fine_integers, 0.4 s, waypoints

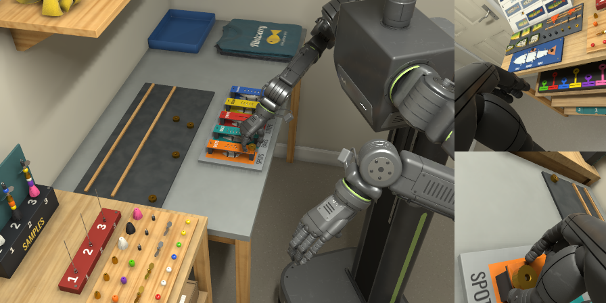R 310 -246 885, 1 0 -100, 97 24 1, 21, tips 12 15 104, 13 61 105, 5 37 56, -8 34 50, -18 34 45. L 380 389 1207, 0 0 -100, -99 -17 0, 81, tips 13 10 103, 18 -89 104, 3 -90 105, -11 -90 102, -24 -88 86. Base. Camera 668 915 1963, -17 -72 -67, -97 25 -2
31023,-24576,88548,19349,24660,50,2128,1175,1487,10409,1261,6095,10517,527,3654,5598,-781,3365,4967,-1803,3394,4468,37977,38933,120694,-24024,20217,30,8060,1268,1035,10330,1773,-8903,10426,334,-8953,10525,-1053,-9011,10210,-2365,-8788,8574,0,0,0

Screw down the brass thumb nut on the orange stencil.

30883,-24929,88598,7766,30449,55,2243,1258,1447,10440,1272,6279,10583,527,3699,6222,-881,3416,5503,-1808,3325,5014,38126,38910,120636,-24022,20215,57,8060,1268,1035,10330,1773,-8903,10426,334,-8953,10525,-1053,-9011,10210,-2365,-8788,8574,0,4,-1
